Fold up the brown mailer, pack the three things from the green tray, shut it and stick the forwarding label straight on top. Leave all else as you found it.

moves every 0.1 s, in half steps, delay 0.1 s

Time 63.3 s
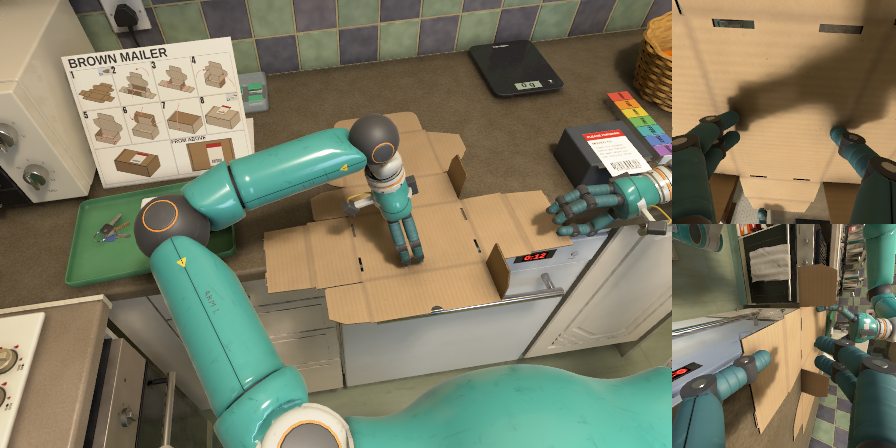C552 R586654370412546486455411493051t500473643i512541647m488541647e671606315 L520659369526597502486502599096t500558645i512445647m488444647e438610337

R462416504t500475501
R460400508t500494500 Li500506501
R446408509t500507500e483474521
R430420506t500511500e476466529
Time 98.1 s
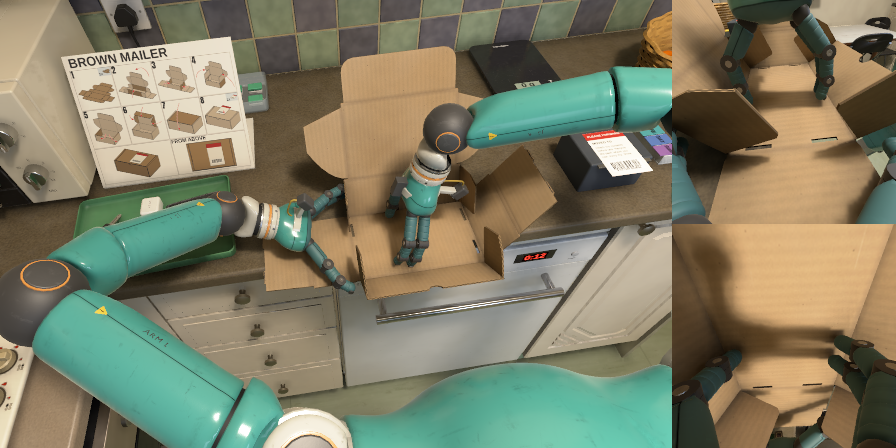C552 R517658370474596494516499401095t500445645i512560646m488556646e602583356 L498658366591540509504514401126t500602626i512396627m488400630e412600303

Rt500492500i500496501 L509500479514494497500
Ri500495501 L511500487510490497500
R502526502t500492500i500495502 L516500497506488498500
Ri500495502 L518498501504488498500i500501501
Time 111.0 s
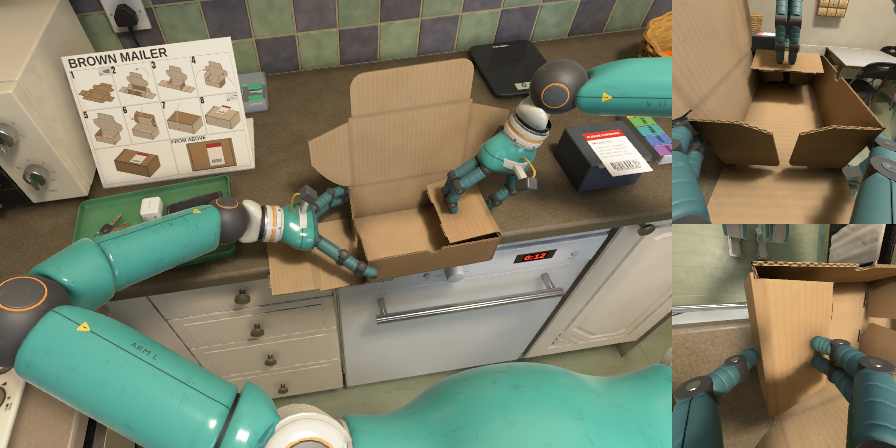C552 R548645375468595495407468483055t500465646i512536647m488537647e631577343 L501650365592535517518500402126t500591636i512410637m488414640e411598299

R504522500501500486500t500505500i500499500e485504513
R504522502503498486500t500501500i500499500e483504513
R504522500503498484500t500505498i500495499m500495499
R506522500501500484500
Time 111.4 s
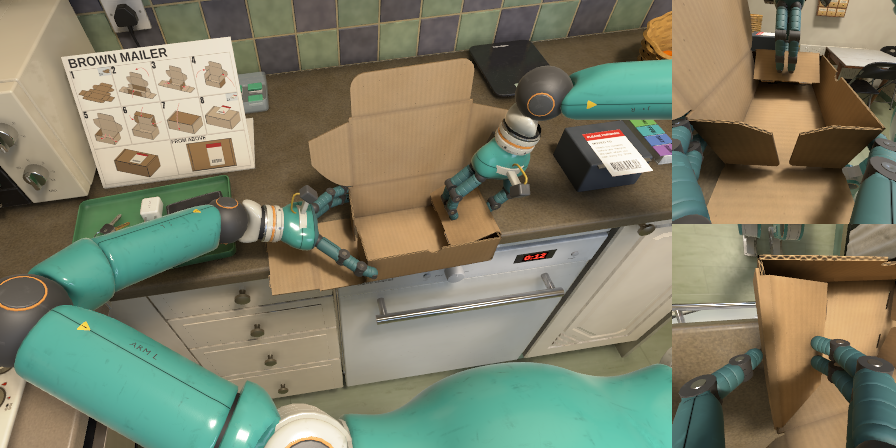C552 R549649375479598497404479483049t500469645i512536647m488536647e627577345 L501650365592535517518500402126t500591636i512410637m488414640e411598299

R506518502501500488500t500505499i500495500m500495500
R508514502502500492500t500504500i500496500m500496500
R508512500500500494500i500496500m500496500
R508512502500500494500t500503500i500496500m500496500
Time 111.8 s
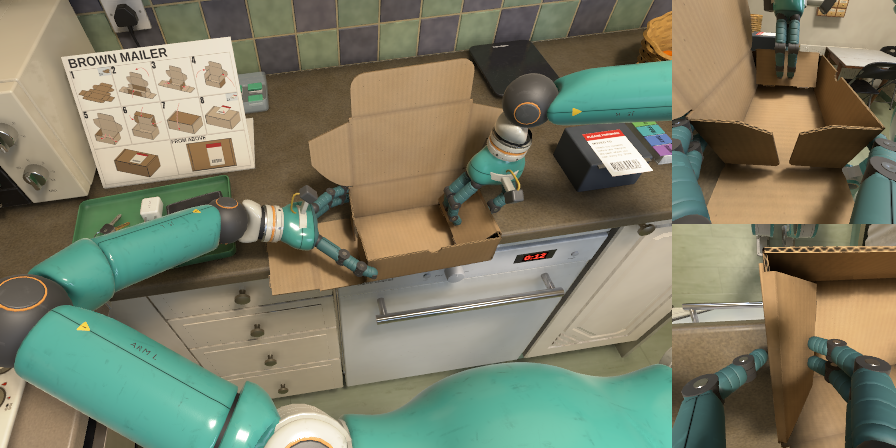C552 R551652375486599498403486482040t500475644i512532646m488532646e625576346 L501650365592535517518500402126t500591636i512410637m488414640e411598299

R508512502502500494500t500503500i500495500m500496500
R506510500m500496500
Rt500503500i500496500m500496500
R502504500498500500500t500504500i500495500m500496500
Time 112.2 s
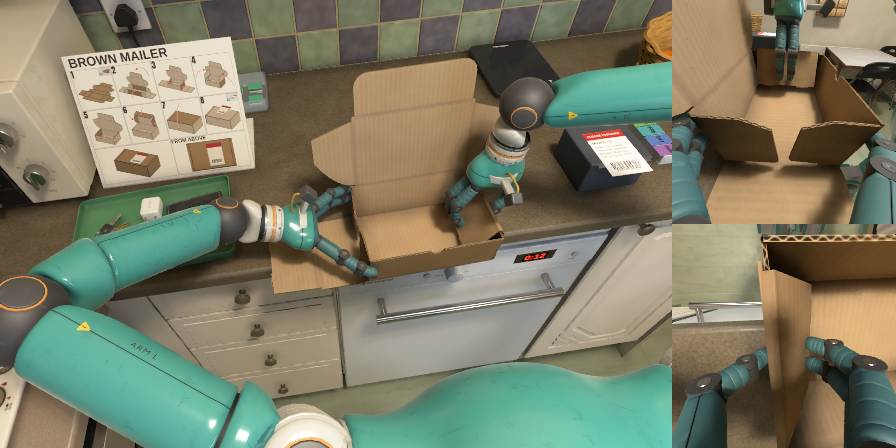C552 R551653376488599499402488482035t500477644i512529646m488529646e624576346 L501650365592535517518500402126t500591636i512410637m488414640e411598299

Rt500505499i500495499m500495499
Rt500506498i500494499m500494499
R500500500500500500500t500507498i500493499m500493499
Rt500507498i500492499m500493499
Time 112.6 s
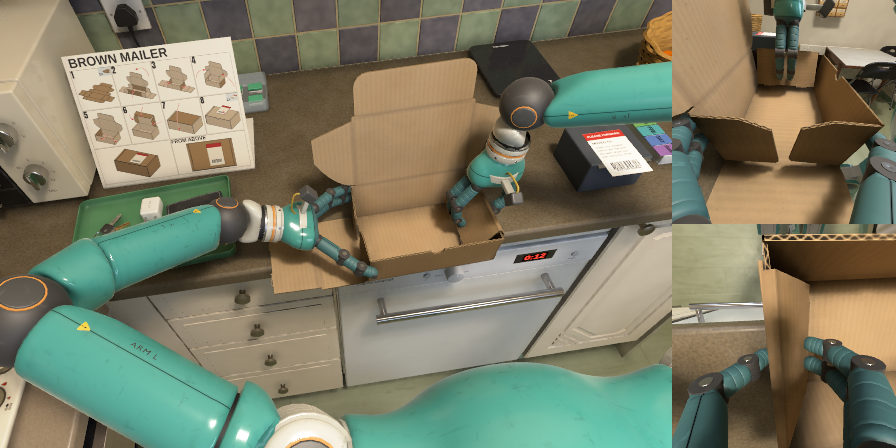C552 R552653376489599498402489483032t500479644i512528646m488528646e624576346 L501650365592535516518500402126t500591636i512410637m488414640e411598299

Rt500508498m500493499
Rt500510497i500492498m500492498
Rt500511497i500491498m500492498
Rt500511496m500491498
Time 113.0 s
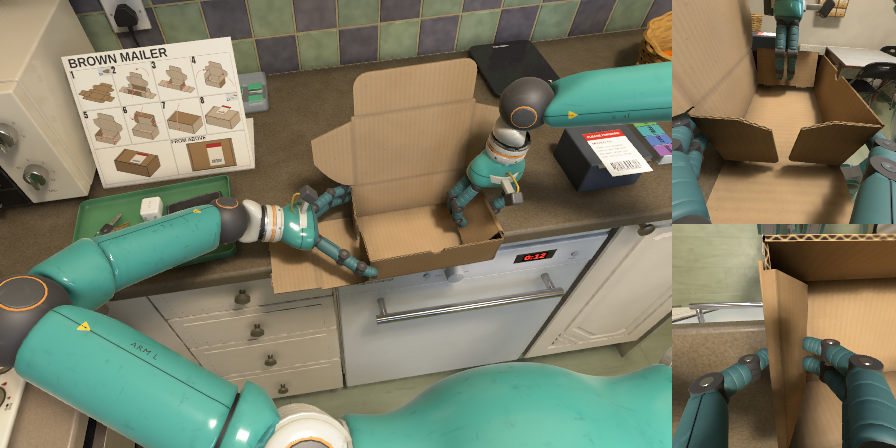C552 R552653376489599498402489483030t500480644i512526646m488526646e624576346 L501650365592535516518500402126t500591636i512410637m488414640e411598299

R500502500t500512496i500490498m500490498
R502506500500500498500
R502510500t500514495i500489497m500490497
R504510500t500514495i500488497m500489497
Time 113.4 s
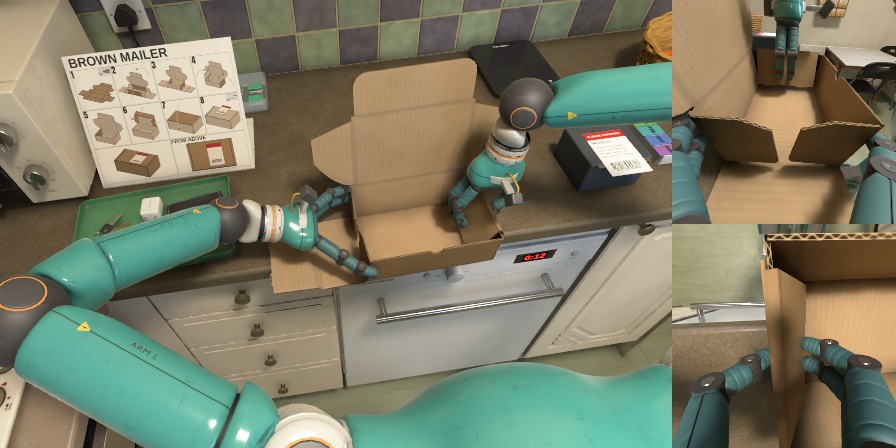C552 R552653376489599498402489483027t500481644i512525646m488525646e624576346 L501650365592535517518500402126t500591636i512410637m488414640e411598299

hold
R506510500t500514495i500487497m500488497
hold
Rt500515494i500485495m500486496
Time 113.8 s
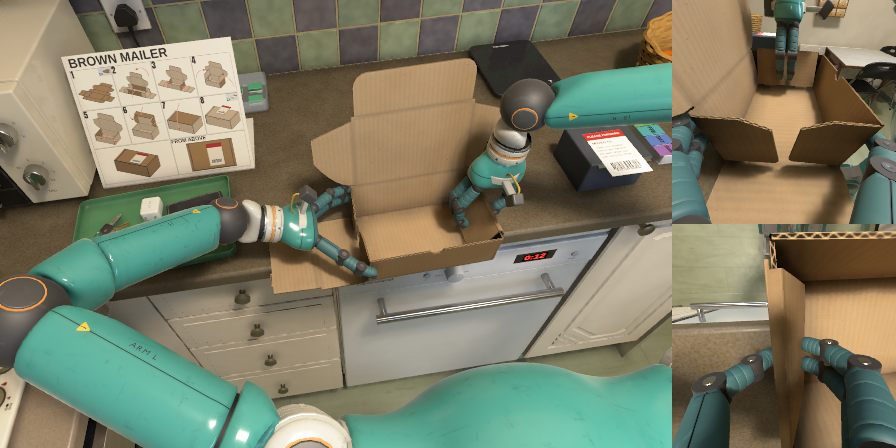C552 R552654376489599498402489483024t500483643i512524646m488525646e624576346 L501650365592534517518500402126t500591636i512410637m488414640e411598299

hold
Rt500516494i500484495m500484496
hold
R504508500t500517493i500483495m500483495
hold
R504508500498500504500t500518492i500481494m500482494
R506508500497500512500
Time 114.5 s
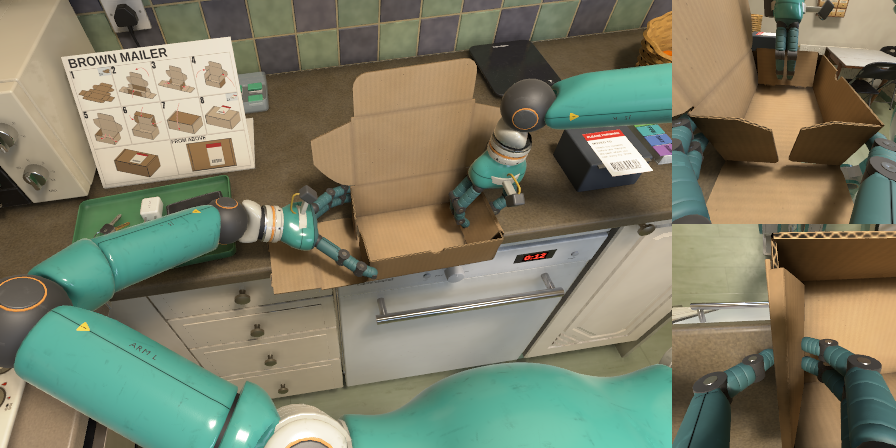C552 R553654376488599498402488483023t500484643i512524646m488524646e625577346 L501650365592534517518500402126t500591636i512411637m488414640e411598299

R506508500495500520500t500519491i500480494m500481494
R506508500495500524500
R504508500495500524500t500519491i500478492m500479492
R504506500495500524500i500476491m500477492
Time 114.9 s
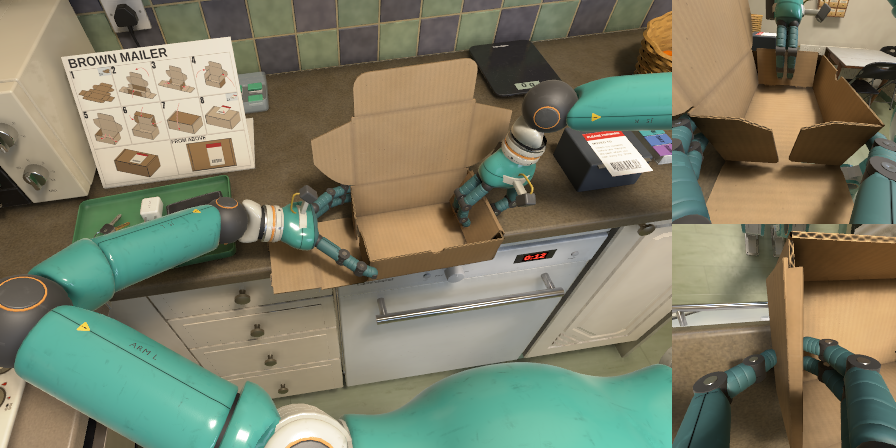C552 R553654376472596496406471483022t500486641i512525647m488525646e634582345 L501650365592535517518500402126t500591636i512411637m488414640e411598299

R502504500495500520500
Ri500475490m500475491
hold
hold
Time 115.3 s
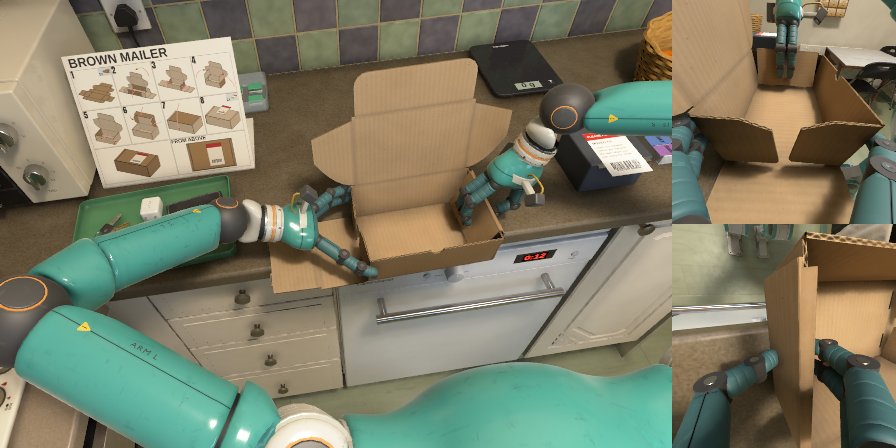C552 R554654376464593494408464484021t500487641i512525647m488524647e638584344 L501650365592535517518500402126t500591636i512411637m488414640e411598299

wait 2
R498504498500500496500
R496504498501498488500
R496504498503498484500
R498506498503500484500
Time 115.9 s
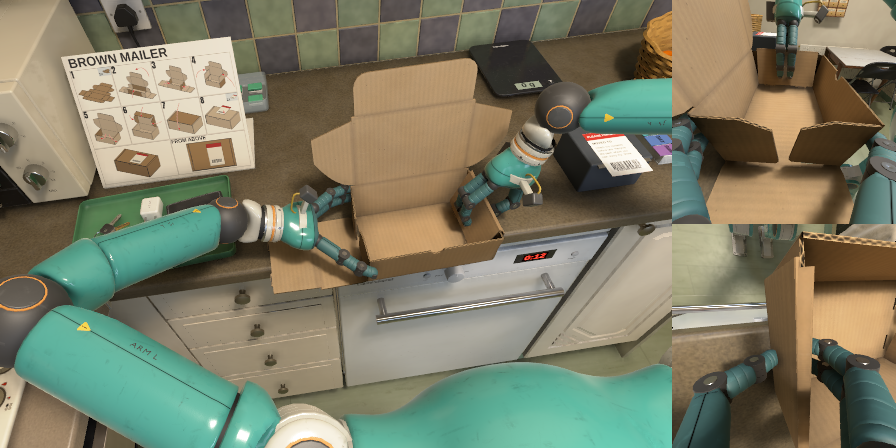C552 R553654376470595495406470483021t500486642i512524646m488524647e634582345 L501650365592535516518500402126t500591636i512411637m488414640e411598299

R498506498503500482500
R498506498503500482500
hold
R502508500500500496500t500521491m500479492
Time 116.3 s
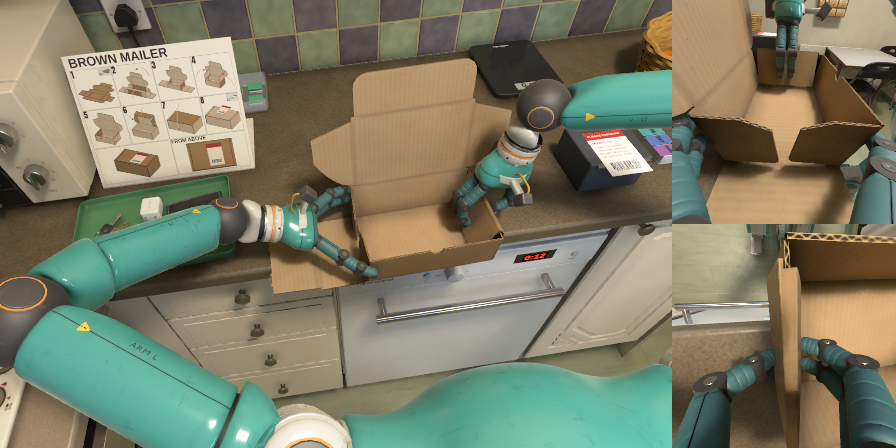C552 R553654376482598497403482482021t500484643i512522645m488522646e629579346 L501650365592534517518500402126t500591636i512411637m488414640e411598299

hold
hold
hold
R504508500496500508500
R504508500495500516500
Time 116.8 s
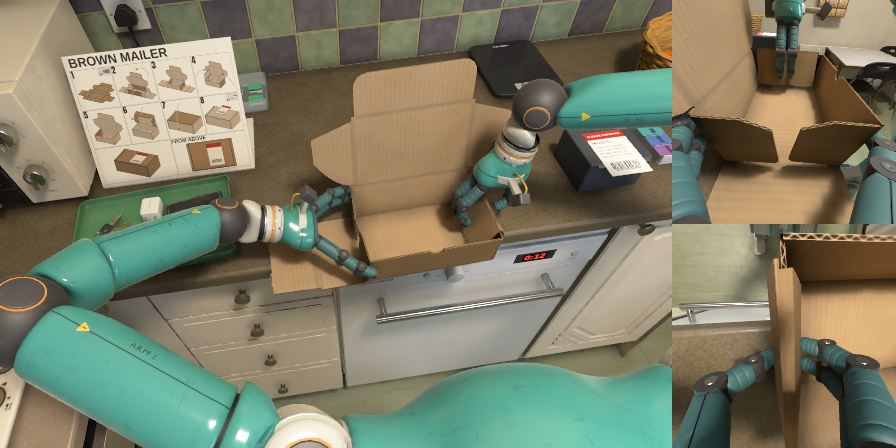C552 R553654376481598497403481482021t500484643i512522645m488522646e630580346 L501650365592534517518500402126t500591636i512411637m488414640e411598299

R506508500495500520500
R504508500495500520500
R504508500495500522500t500519491m500477490
R502508500495500522500
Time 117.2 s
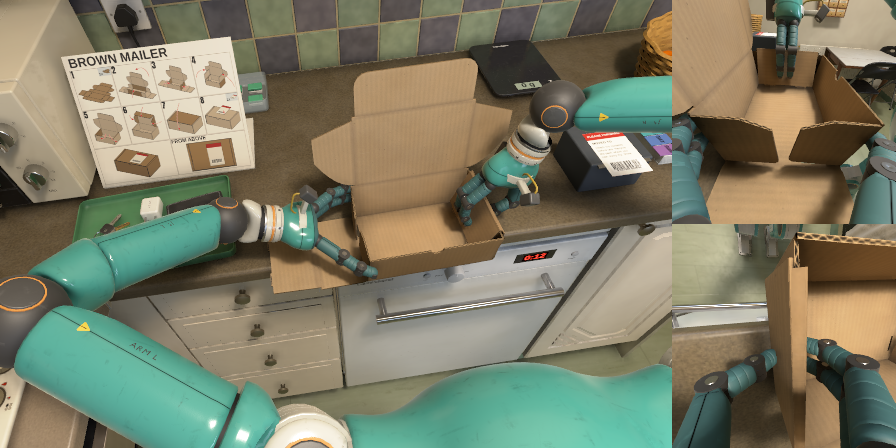C552 R553654376468594494407467483020t500486642i512523646m488523646e638584344 L501650365592535517518500402126t500591636i512411637m488414640e411598299

hold
Rt500516494i500476490
R498504498
hold
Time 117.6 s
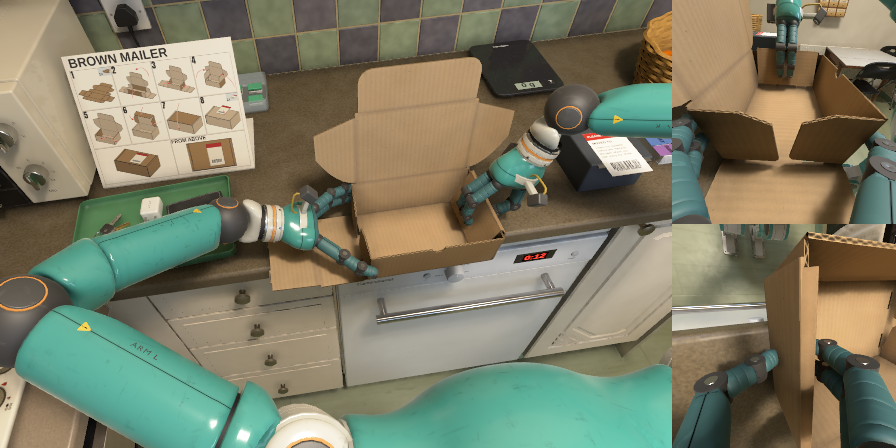C552 R554654376461592493410460484020t500487641i512524646m488524646e640586344 L501650365592535517518500402126t500590636i512411638m488414640e411598299

hold
R498506498500500496500
R496506498501500488500
R496504498503500484500
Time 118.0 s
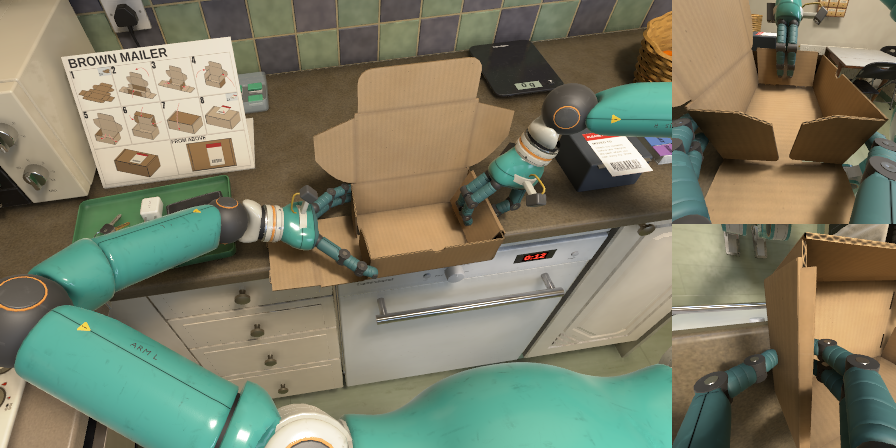C552 R553654376465594494408465484020t500486642i512523646m488523646e638585344 L501650365592535517518500402126t500590636i512411638m488414640e411598299

R496506498503500482500e466476506
R498506498501500482500
R498506498501500484500
R500508500501500490500t500519492i500478491
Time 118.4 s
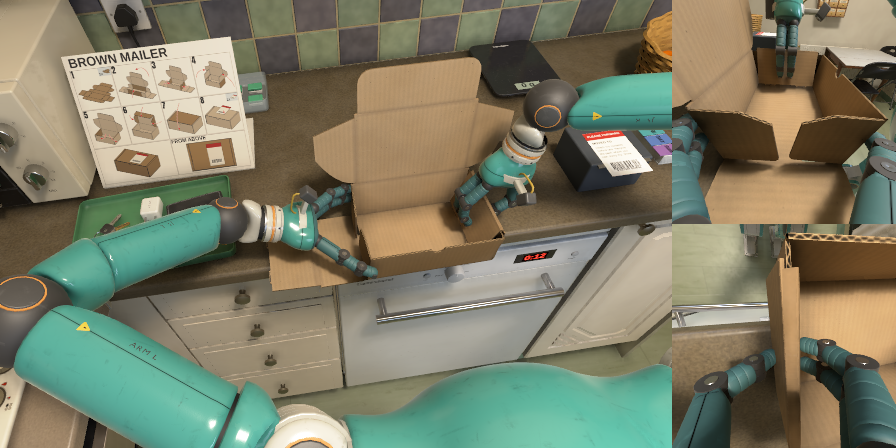C552 R553654376478597496404477483020t500484643i512522645m488522645e631580345 L501650365592535517518500402126t500590636i512412638m488414640e411598299

hold
hold
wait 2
R504508500498500508500
R504508500497500516500
